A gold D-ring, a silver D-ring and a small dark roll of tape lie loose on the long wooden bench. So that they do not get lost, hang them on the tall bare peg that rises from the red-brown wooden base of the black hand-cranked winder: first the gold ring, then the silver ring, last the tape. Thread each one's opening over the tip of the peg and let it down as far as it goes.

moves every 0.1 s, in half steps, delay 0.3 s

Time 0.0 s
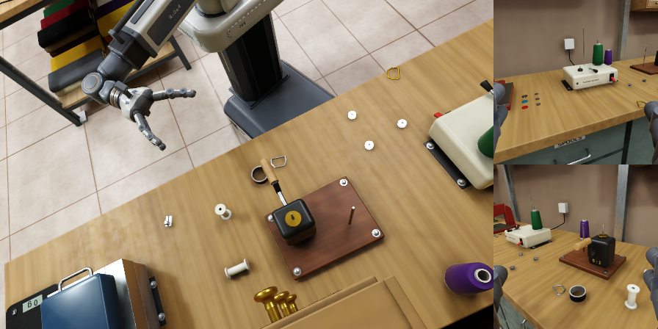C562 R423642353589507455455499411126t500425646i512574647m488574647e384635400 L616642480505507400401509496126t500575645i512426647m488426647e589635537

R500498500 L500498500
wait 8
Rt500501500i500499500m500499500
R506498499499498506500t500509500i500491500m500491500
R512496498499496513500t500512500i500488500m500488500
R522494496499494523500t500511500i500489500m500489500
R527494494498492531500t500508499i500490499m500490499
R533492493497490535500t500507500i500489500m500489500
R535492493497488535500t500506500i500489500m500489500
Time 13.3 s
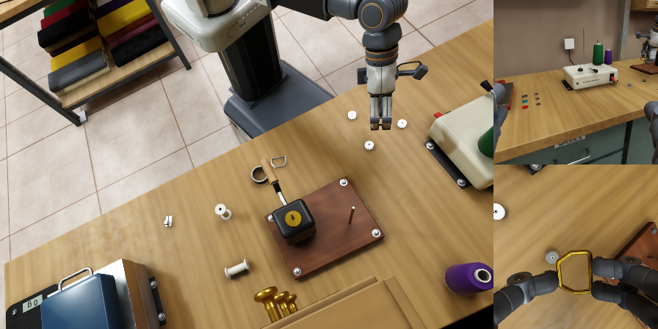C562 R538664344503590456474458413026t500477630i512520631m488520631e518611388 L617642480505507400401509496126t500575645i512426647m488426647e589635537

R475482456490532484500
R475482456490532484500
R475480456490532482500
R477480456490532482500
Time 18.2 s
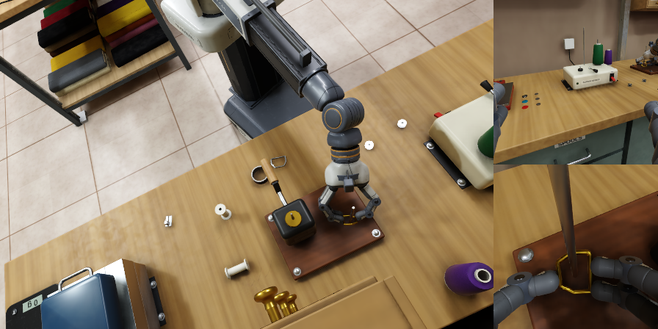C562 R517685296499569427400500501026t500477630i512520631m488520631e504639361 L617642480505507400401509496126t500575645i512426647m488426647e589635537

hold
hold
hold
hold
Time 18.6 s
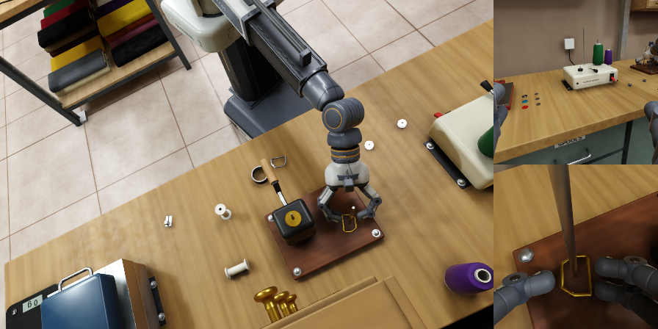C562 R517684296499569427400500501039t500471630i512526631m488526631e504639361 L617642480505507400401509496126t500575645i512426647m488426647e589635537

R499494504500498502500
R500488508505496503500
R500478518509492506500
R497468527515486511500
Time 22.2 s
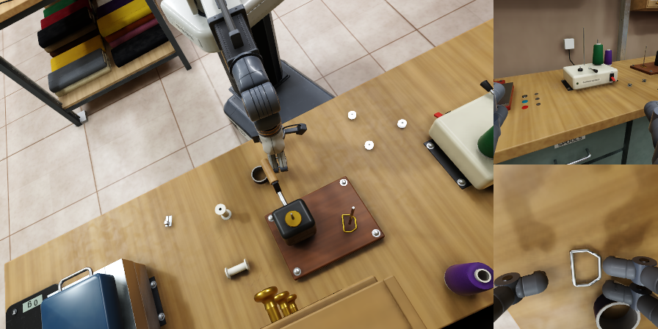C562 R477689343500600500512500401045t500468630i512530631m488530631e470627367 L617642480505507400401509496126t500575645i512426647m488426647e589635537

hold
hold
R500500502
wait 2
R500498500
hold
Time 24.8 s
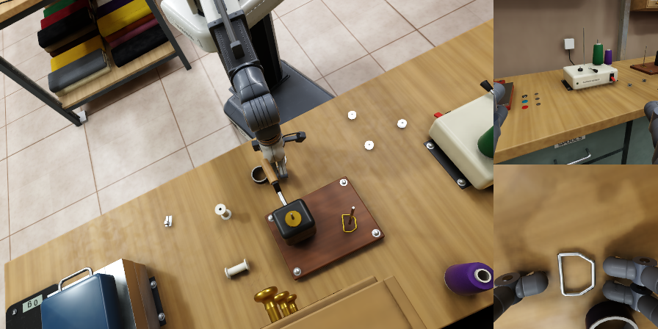C562 R477693341500600500513500401045t500468630i512530631m488530631e469631365 L617642480505507400401509496126t500575645i512426647m488426647e589635537

Rt500506500i500495500m500495500
hold
Ri500495500m500495500
Rt500503500i500495500m500495500
Rt500502500i500495500m500495500
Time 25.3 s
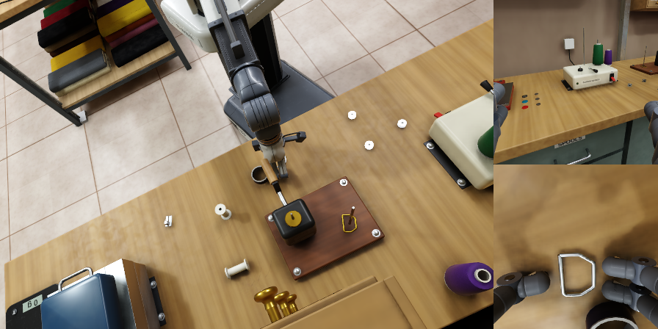C562 R477693341500600500513500401038t500473629i512527631m488527631e469631365 L617642480505507400401509496126t500575645i512426647m488426647e589635537

Rt500502500i500495500m500495500
Rt500502500i500495500m500495500
Rt500503500i500495500m500495500
Rt500500499i500499500m500499500
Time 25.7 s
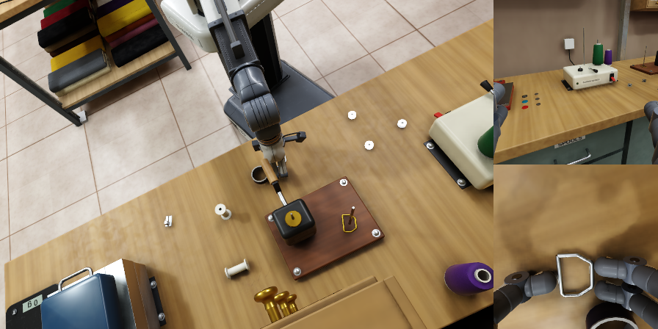C562 R477693341500600500513500401030t500475630i512523631m488523631e469631365 L617642480505507400401509496126t500575645i512426647m488426647e589635537

R498500500t500502498i500498498m500498498
R498502500
Rt500504499i500497499m500497499
R500502500
hold
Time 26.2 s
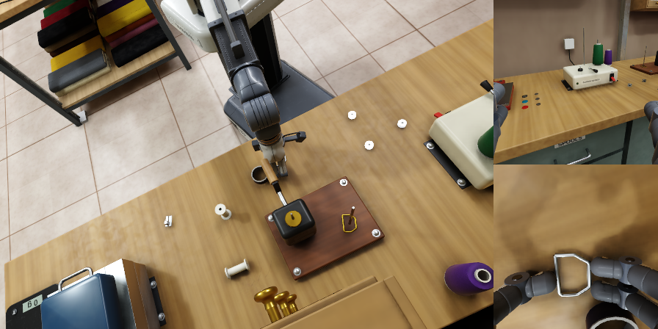C562 R477693341500600500513500401027t500476629i512520630m488520630e469631365 L616642480505507400401509496126t500575645i512426647m488426647e589635537

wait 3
R498502500
hold
R498500500
hold
hold
R498498500
R498492502
R501486506500502500500
R508478511498508498500t500505499i500496499m500496499
R515472513494516499500
R524466509491526498500t500506497i500495498m500495498
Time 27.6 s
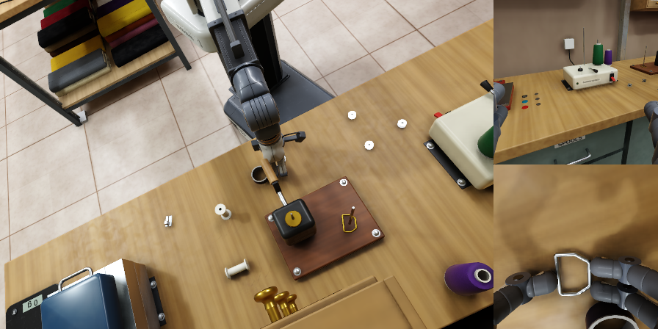C562 R476692341500600500513500401026t500476629i512520631m488520631e469630365 L617642480505507400401509496126t500575645i512426647m488426647e589635537

R531464502489534498500
R537466490487536497500t500507497i500494498m500494498
R537474480487536497500
R539480470485534495500
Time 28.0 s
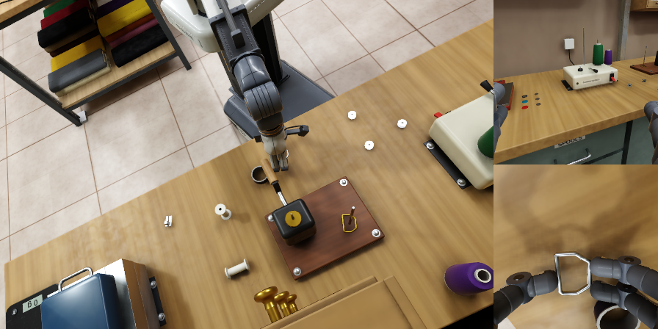C562 R480687343501600495499495400026t500477630i512519631m488520631e473625370 L617642480505507400401509496126t500575645i512426647m488426647e589635537

R539484461485534495500
R539482459484534493500
R539478461484534493500
R538470468484534491500
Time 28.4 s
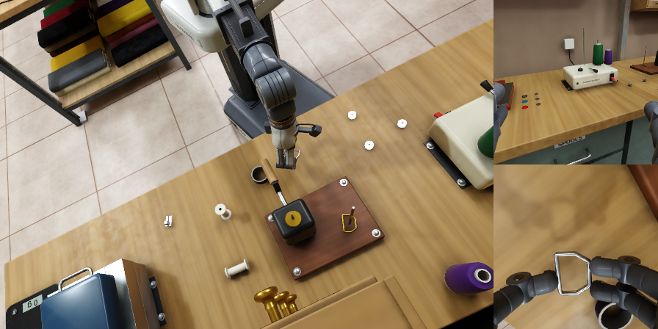C562 R488682338501599485474486404026t500477630i512519631m488519631e479622370 L617642480505507400401509496126t500575645i512426647m488426647e589635537

R535462474484532491500
R531458473483532487500
R529458472483530485500
R524458468483530485500
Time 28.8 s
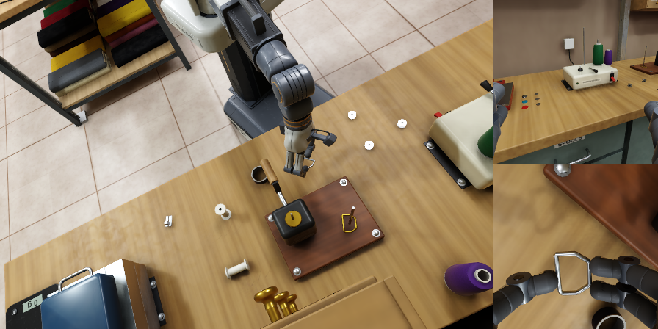C562 R496677330501597474451478416026t500476630i512519631m488519631e486619368 L617642480505507400401509496126t500575645i512426647m488426647e589635537

R522458467482530483500
R521460465482530483500
R523462465484530483500
R523462463484530483500
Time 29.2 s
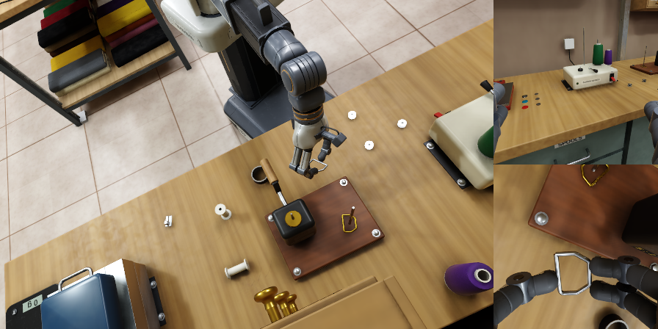C562 R502669324503593463432474432026t500476630i512519631m488519631e489614368 L617642480505507400401509496126t500575645i512426647m488426647e589635537

R521462463482530483500
R521462465482528481500
R521464465482528481500
R521466463484528483500
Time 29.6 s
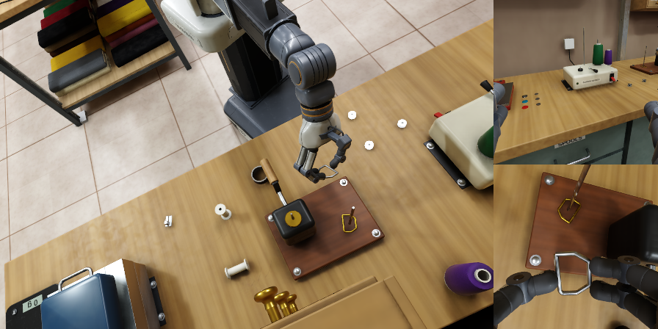C562 R507662317504588453418476448026t500476630i512519631m488519631e492611367 L617642480505507400401509496126t500575645i512426647m488426647e589635537

R521468463484530483500
R519470461482530481500
R519472461482528481500
R516480460482528481500
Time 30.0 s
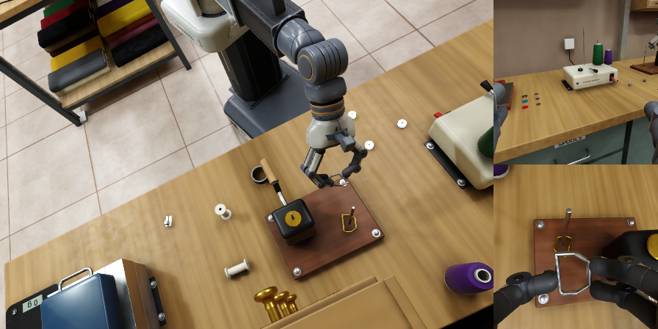C562 R511655309504581442407482469026t500476630i512519631m488519631e496609366 L617642480505507400401509496126t500575645i512426647m488426647e589635537

R514488460484526481500
R508498468487520486500
R502502479492512489500
R498502490
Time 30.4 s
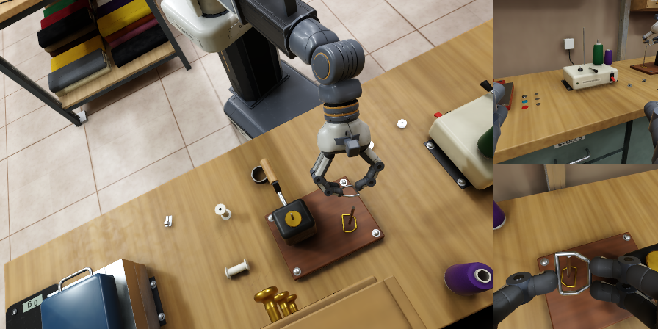C562 R516650299500572431400494494026t500476630i512519631m488519631e503609362 L617642480505507400401509496126t500575645i512426647m488426647e589635537

R497500496498502498500
R498498500
hold
hold
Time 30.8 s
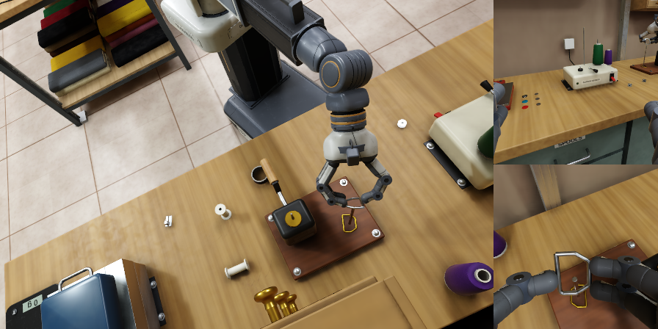C562 R517650295499569427400500501026t500476630i512519631m488519631e504610360 L617642480505507400401509496126t500575645i512426647m488426647e589635537

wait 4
R498506500
R498516500
R498524500
R498530500
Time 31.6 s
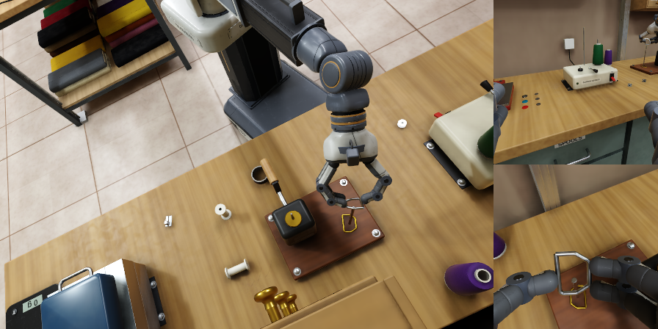C562 R517650295499568427400500502026t500476630i512519631m488519631e504611361 L617642480505507400401509496126t500575645i512426647m488426647e589635537

R498534502
R498538502
R498548502
R498560502
